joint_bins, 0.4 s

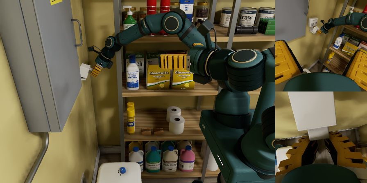R joints 0 41 -33 75 32 31 134, 717 -419 1082, 58 0 -82, -1 -100 0, 14. L joints -20 -24 -17 136 76 43 71, 388 118 1359, 56 -82 -8, -82 -56 7, 87. Torso joints 149. Camera 515 687 1546, -3 -88 -47, -100 3 0

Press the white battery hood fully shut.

127 134 124 113 126 138 136 34 128 128 128 128 128 128 128 254 128
